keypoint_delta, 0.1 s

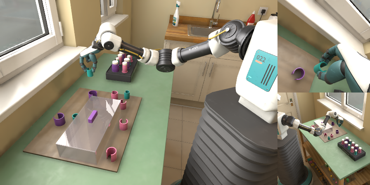R -233 447 874, 1 100 0, -97 1 24, 24, tips 14 26 125, 23 65 125, 6 67 125, -10 43 56, -22 42 51. Base. Camera 616, 3 55 83, 100 -5 0

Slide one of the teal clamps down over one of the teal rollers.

R501499499484501503514501496t501511498i499493498m501496499r500500500l501499500 B487483438
